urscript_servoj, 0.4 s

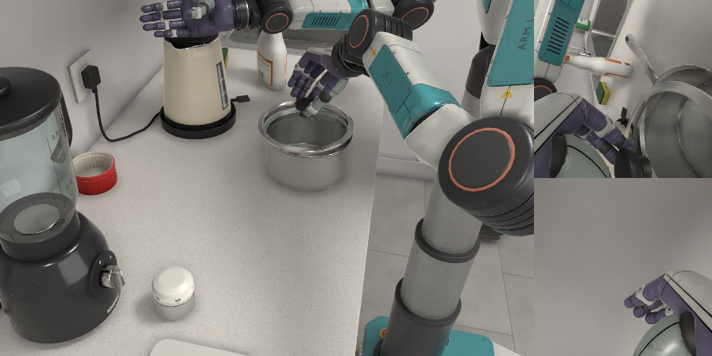R joints 23 16 -36 89 3 -8 126, 609 36 1212, 36 92 17, 92 -33 -18, 93, tips 15 -10 122, 21 103 119, 4 105 123, -13 105 119, -28 102 98. L joints 9 54 -51 140 17 -54 -16, 327 93 1092, 52 11 -85, -21 98 0, 32, tips 16 -23 122, 21 -70 123, 4 -71 124, -12 -64 120, -28 -65 108. Torso joints 666. Camera 215 903 1564, 18 -76 -62, -97 -23 1
servoj([0.3969, 0.2782, -0.6356, 1.5581, 0.0602, -0.1343, 2.2073]) # right
rq_move(0) # right
set_thumb([0.015, -0.010, 0.122]) # right
set_index([0.021, 0.103, 0.119]) # right
set_middle([0.004, 0.105, 0.123]) # right
set_ring([-0.013, 0.105, 0.119]) # right
set_little([-0.028, 0.102, 0.098]) # right
servoj([0.1652, 0.9489, -0.8888, 2.4493, 0.3045, -0.9388, -0.2771]) # left
rq_move(166) # left
set_thumb([0.016, -0.023, 0.122]) # left
set_index([0.021, -0.070, 0.123]) # left
set_middle([0.004, -0.071, 0.124]) # left
set_ring([-0.012, -0.064, 0.120]) # left
set_little([-0.028, -0.065, 0.108]) # left
set_torso([0.666])

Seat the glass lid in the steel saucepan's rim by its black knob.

servoj([0.3970, 0.2785, -0.6361, 1.5577, 0.0603, -0.1330, 2.2074]) # right
servoj([0.2456, 0.8427, -0.9867, 2.3794, 0.3594, -0.9303, -0.4099]) # left
rq_move(206) # left
set_thumb([0.015, -0.042, 0.117]) # left
set_index([0.021, -0.059, 0.120]) # left
set_middle([0.005, -0.062, 0.121]) # left
set_little([-0.027, -0.066, 0.108]) # left
